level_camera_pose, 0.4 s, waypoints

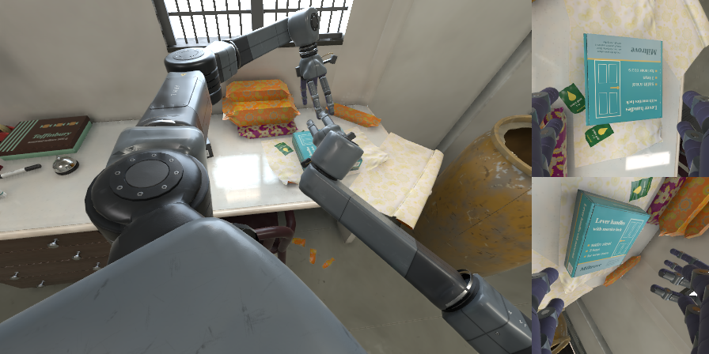R 208 451 523, 24 56 79, -56 -58 59, 151, tips 22 -87 176, 22 87 176, -22 87 176, -22 -88 176. L 196 456 740, 28 93 -21, 14 -26 -95, 151, tips 22 88 176, 22 -88 176, -22 -88 176, -22 88 176. Camera 1430, 0 77 64, 100 0 0
R552613381524556579444442559151t500500500i500500500m500500500r500500500 L549614435528593479514474405151t500500500i500500500m500500500r500500500

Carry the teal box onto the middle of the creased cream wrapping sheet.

done
